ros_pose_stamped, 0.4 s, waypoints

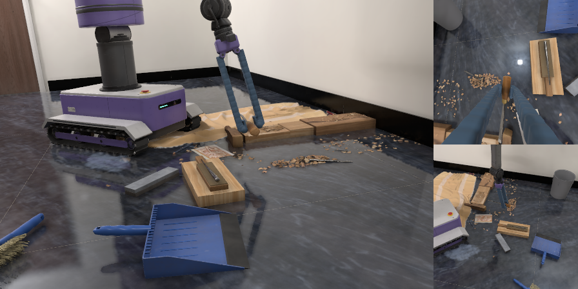R 747 -130 152, 26 3 -96, -76 -60 -22, 30. Camera 1318 -1278 472, -51 81 -29, 86 51 -6
pose: {position: {x: 0.7468, y: -0.1303, z: 0.1516}, orientation: {x: -0.889, y: 0.439, z: -0.112, w: 0.071}}
gripper: {position: 0.0298}

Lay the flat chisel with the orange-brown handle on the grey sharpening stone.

pose: {position: {x: 0.6680, y: -0.2598, z: 0.1585}, orientation: {x: -0.823, y: 0.551, z: -0.132, w: 0.026}}
gripper: {position: 0.0000}
